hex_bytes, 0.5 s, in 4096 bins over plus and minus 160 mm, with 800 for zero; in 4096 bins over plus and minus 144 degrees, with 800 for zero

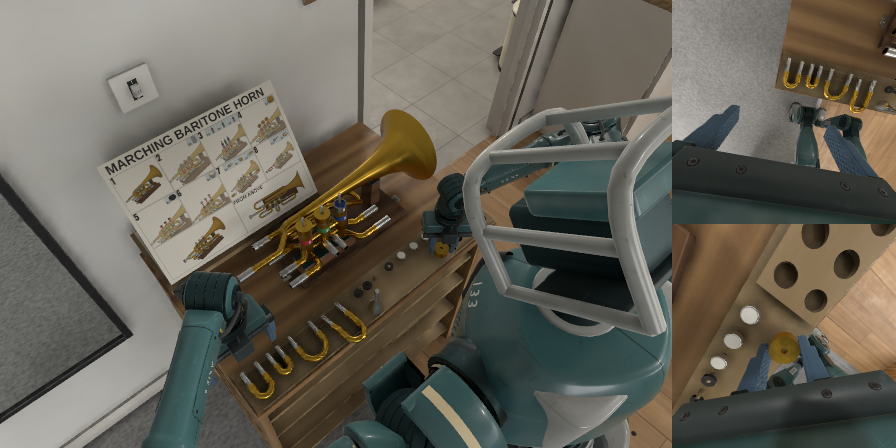R 225 1003 683, 0 100 1, 100 0 1, 37. L -184 790 327, 0 100 1, 77 0 64, 110. Base. Camera 1037, -2 80 60, 100 3 0

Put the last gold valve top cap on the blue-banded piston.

86E5DD3988027FE74CB81800800800800800800000800800800
